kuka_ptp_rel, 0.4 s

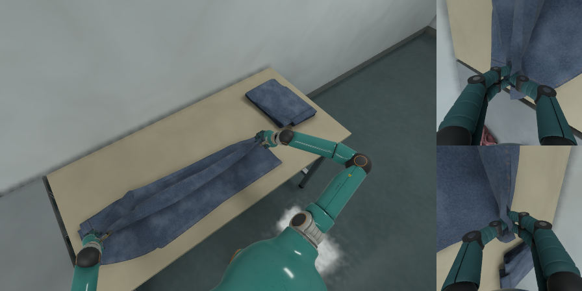R joints 66 113 -44 113 85 -45 36, 557 -445 115, 61 0 -79, 79 0 61, 0, tips 0 -9 145, 12 5 147, -12 5 147. L joints 79 109 -53 110 -94 51 -141, 567 439 116, 57 -1 -82, -82 -11 -57, 0, tips 0 7 143, 12 -3 146, -12 -3 146. Torso joints 365. Base. Camera 83 204 1195, 44 -34 -83, -59 -81 3

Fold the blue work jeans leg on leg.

R: PTP_REL {A1 -3.51, A2 6.71, A3 -4.89, A4 7.32, A5 -5.74, A6 10.25, A7 7.72}
L: PTP_REL {A1 -4.13, A2 5.51, A3 -3.14, A4 6.64, A5 -4.34, A6 -9.53, A7 4.56}
